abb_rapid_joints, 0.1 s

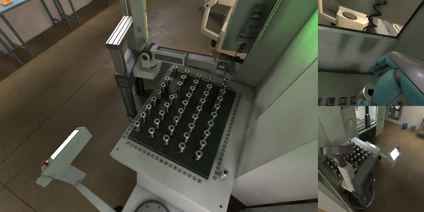R joints 9 94 228 37 -82 -52, 779 19 135, -18 16 -97, 68 73 0, 66, tips 15 7 122, 23 88 123, 6 88 123, -8 31 78, -19 32 71. Torso joints 623. Base. Camera 408 -1179 1216, -12 55 -83, 98 22 0
MoveAbsJ [8.5,93.5,228.2,37.4,-82.3,-52.4], vmax, fine, tool0;
g_MoveTo 65.8;
Set_thumb [15.0,7.0,122.1];
Set_index [23.4,87.5,122.9];
Set_middle [5.9,87.9,123.0];
Set_ring [-8.2,30.8,77.7];
Set_little [-18.5,32.0,70.6];
Set_torso [622.7];
Set_base [0.0,0.0,0.0];

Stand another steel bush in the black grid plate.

MoveAbsJ [7.6,94.2,207.8,32.8,-74.8,-46.2], vmax, fine, tool0;
g_MoveTo 66.3;
Set_thumb [14.8,6.8,122.1];
Set_index [23.4,87.7,122.9];
Set_middle [5.9,88.2,123.0];
Set_little [-18.0,32.2,70.9];
Set_base [0.2,0.0,0.0];
